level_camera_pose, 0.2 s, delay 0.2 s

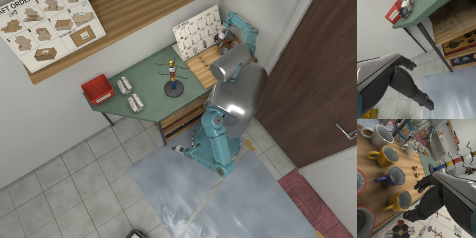R 280 1708 1344, -23 97 12, -46 0 -89, 68, tips 15 5 124, 24 88 125, 7 88 125. L -40 1852 449, 0 100 0, 89 0 -46, 96, tips 15 12 123, 21 -106 124, 4 -106 125. Base. Camera 2586, -3 93 36, 100 3 0
R570927586477597512454500411068t500500500i500500500m500500500 L490963362500600500589500454096t500500500i500500500m500500500 B500500500

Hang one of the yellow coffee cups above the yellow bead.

R570932586477597512453500411068
